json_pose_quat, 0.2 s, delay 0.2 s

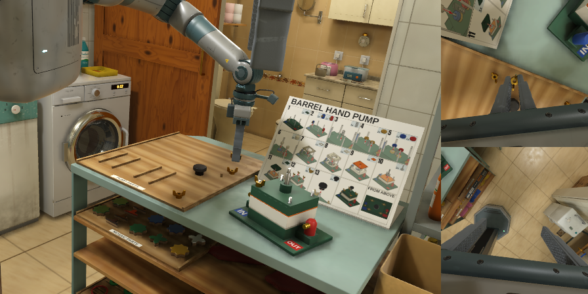R 435 -288 496, 0 0 -100, 0 -100 0, 128. L 451 531 92, 0 0 -100, -3 -100 0, 15. Camera 411 -687 530, -1 95 -32, 99 5 11
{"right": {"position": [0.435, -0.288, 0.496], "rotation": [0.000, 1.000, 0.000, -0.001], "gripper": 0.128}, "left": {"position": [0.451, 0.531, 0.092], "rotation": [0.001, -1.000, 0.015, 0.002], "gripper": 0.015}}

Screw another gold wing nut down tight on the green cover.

{"right": {"position": [0.435, -0.289, 0.496], "rotation": [-0.001, 1.000, -0.001, -0.001]}, "left": {"position": [0.527, 0.432, 0.128], "rotation": [-0.001, -1.000, 0.022, -0.002], "gripper": 0.000}}
